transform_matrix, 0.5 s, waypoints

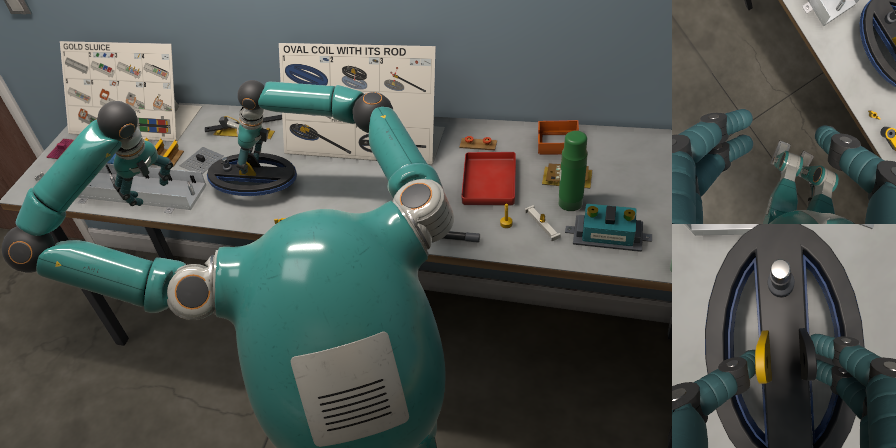R 610 105 88, 17 27 -95, 88 -48 2, 34, tips 0 -25 144, 12 27 146, -12 27 146. L 331 303 302, 30 7 -95, 39 -92 5, 50, tips 0 34 145, 12 -33 147, -12 -33 147. Base. Camera -909 -1 1234, 72 -4 -69, -21 -96 -16
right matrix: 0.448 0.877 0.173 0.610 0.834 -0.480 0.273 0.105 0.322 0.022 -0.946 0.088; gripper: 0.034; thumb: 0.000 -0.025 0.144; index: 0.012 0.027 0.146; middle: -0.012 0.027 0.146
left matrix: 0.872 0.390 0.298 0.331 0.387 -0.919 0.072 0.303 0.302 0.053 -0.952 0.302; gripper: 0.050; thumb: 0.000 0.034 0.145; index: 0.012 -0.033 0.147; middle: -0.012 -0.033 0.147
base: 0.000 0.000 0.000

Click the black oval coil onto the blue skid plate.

right matrix: 0.173 0.981 0.083 0.571 0.932 -0.190 0.309 0.134 0.319 0.024 -0.947 0.073; gripper: 0.019; thumb: 0.000 0.005 0.131; index: 0.012 0.001 0.137; middle: -0.012 0.001 0.137
left matrix: 0.871 0.390 0.298 0.331 0.386 -0.919 0.072 0.304 0.302 0.052 -0.952 0.301; gripper: 0.049; thumb: 0.000 0.034 0.146
